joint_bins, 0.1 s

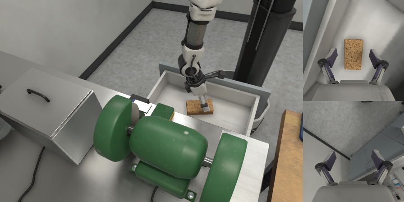R joints 146 0 98 0 -47 0, 564 -248 1178, 0 0 -100, 0 100 0, 96. L joints 102 14 92 -28 -29 -6, 450 370 828, -32 11 -94, 32 95 0, 88. Torso joints 783. Camera 755 841 1521, -11 -62 -78, -95 30 -11

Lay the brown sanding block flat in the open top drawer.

128 128 128 128 128 128 255 126 128 127 129 129 128 234 128
